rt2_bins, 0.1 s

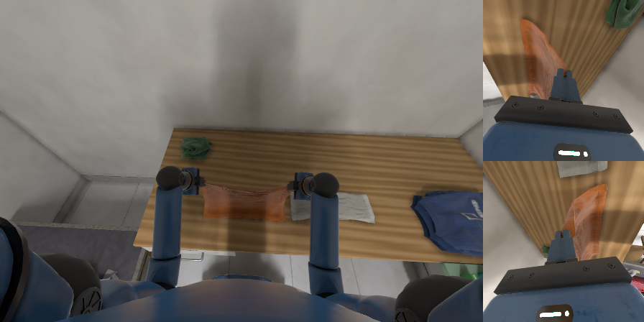R 480 -178 1065, 43 19 -88, -90 4 -43, 3. L 479 185 1064, 43 -19 -88, 90 5 43, 4. Base. Head 3 54. Camera 102 4 1758, 58 3 -81, 5 -100 0

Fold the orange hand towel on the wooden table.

0 136 128 122 128 128 128 251 136 128 122 128 128 128 239 128 128 128 128 128
